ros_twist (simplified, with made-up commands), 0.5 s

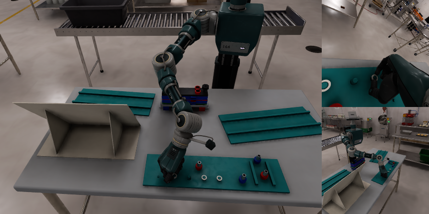R 751 -129 16, -1 0 -100, 92 -39 -1, 5, tips 18 32 107, 18 61 108, 6 43 71, -10 40 63, -21 39 57. Base. Camera 1182 -19 751, -71 -24 -66, -29 96 -4

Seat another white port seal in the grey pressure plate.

twist: {linear: {x: -0.042, y: 0.001, z: 0.115}, angular: {x: 0.00, y: 0.00, z: 0.25}}
gripper: {position: 0.000}
thumb: {thumb_x: 0.000, thumb_y: 0.000, thumb_z: 0.000}
index: {index_x: 0.000, index_y: 0.000, index_z: 0.000}
middle: {middle_x: 0.000, middle_y: 0.000, middle_z: -0.008}
ring: {ring_x: 0.000, ring_y: 0.000, ring_z: -0.008}
little: {little_x: -0.001, little_y: 0.000, little_z: -0.005}
cmd_vel: {linear: {x: 0.000, y: 0.000}, angular: {z: 0.000}}
